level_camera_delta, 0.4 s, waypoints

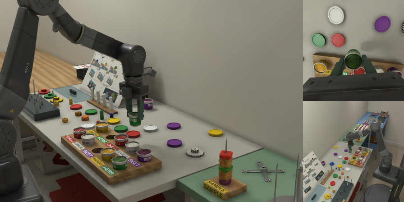R -71 519 1430, 1 100 0, 71 0 -70, 47. Base. Camera 629, -1 31 95, 100 2 0

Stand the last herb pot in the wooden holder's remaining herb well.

R424506495501468500498 B500500500
